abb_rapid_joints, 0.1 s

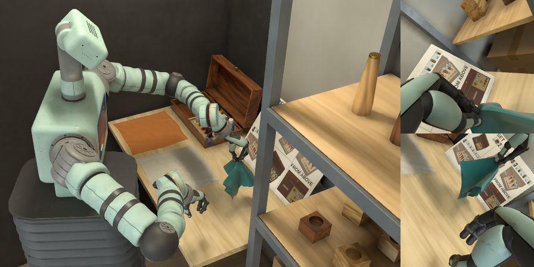R joints 63 60 -85 133 46 -69 88, 364 -103 142, 0 0 -100, 82 57 0, 26, tips 13 20 104, 18 59 105, 3 59 105. L joints 63 38 -57 104 64 -100 96, 527 68 217, 5 1 -100, -99 10 -5, 0, tips 13 -29 105, 18 -40 105, 7 -40 105. Torso joints 298. Base. Camera 313 -1149 1218, 5 81 -59, 100 -6 0
T_ROB_R: MoveAbsJ [62.9,59.6,-84.9,132.9,46.0,-68.7,88.0], vmax, fine, tool0;
T_ROB_R: g_MoveTo 26.2;
T_ROB_R: Set_thumb [12.9,20.1,104.4];
T_ROB_R: Set_index [18.0,58.7,105.1];
T_ROB_R: Set_middle [3.2,59.1,104.9];
T_ROB_L: MoveAbsJ [62.6,37.7,-56.9,104.4,64.1,-99.7,96.3], vmax, fine, tool0;
T_ROB_L: g_MoveTo 0.0;
T_ROB_L: Set_thumb [13.1,-29.4,105.4];
T_ROB_L: Set_index [17.8,-40.1,104.8];
T_ROB_L: Set_middle [6.6,-40.4,104.8];
Set_torso [297.9];
Set_base [0.0,0.0,0.0];

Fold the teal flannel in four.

T_ROB_R: MoveAbsJ [62.8,60.1,-84.9,132.8,45.9,-68.0,87.5], vmax, fine, tool0;
T_ROB_R: g_MoveTo 26.0;
T_ROB_R: Set_thumb [12.8,20.3,104.3];
T_ROB_R: Set_index [18.1,58.7,105.1];
T_ROB_R: Set_middle [3.2,58.9,104.8];
T_ROB_L: MoveAbsJ [65.2,32.3,-57.7,97.7,63.9,-95.7,90.2], vmax, fine, tool0;
T_ROB_L: Set_thumb [16.2,-60.3,91.2];
T_ROB_L: Set_index [15.4,-23.8,96.5];
T_ROB_L: Set_middle [3.9,-32.2,99.7];
